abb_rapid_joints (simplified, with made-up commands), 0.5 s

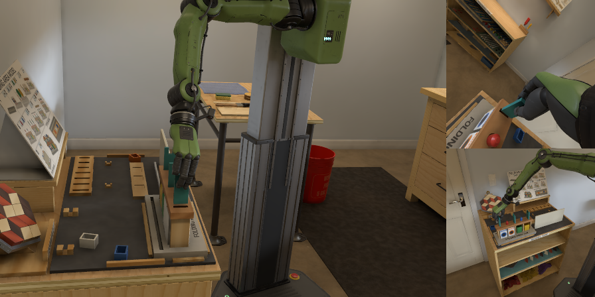R joints -56 99 72 3 105, 394 -662 205, -1 -16 -99, 97 -24 3, 4, tips 15 37 125, 21 57 126, 4 56 126, -10 40 66. Torso joints 915. Base. Camera 1379 -1160 701, -80 49 -34, 50 86 8
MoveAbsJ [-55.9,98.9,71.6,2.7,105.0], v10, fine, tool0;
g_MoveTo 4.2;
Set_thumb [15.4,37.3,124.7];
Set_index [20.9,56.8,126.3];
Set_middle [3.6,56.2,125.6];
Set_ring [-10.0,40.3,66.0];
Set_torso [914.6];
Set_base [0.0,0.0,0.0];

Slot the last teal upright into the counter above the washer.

MoveAbsJ [-55.9,99.0,71.6,2.7,105.0], v50, fine, tool0;
g_MoveTo 0.0;
Set_thumb [16.3,49.7,120.5];
Set_index [20.1,50.1,124.3];
Set_middle [4.0,51.6,123.5];
Set_ring [-10.0,40.3,66.5];
Set_torso [893.8];
Set_base [0.1,0.0,0.0];
